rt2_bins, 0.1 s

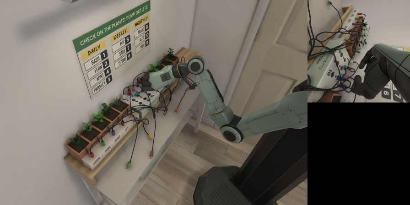R 332 -590 237, 11 -78 -61, 99 11 4, 12, tips 22 34 129, 23 79 131, 8 53 90, -13 49 79. Base. Camera 733 48 884, -39 -57 -72, -83 56 0

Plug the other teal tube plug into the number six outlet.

0 131 128 129 135 127 109 228 128 128 128 128 128 128 128 128 128 128 128 128 128 128 128
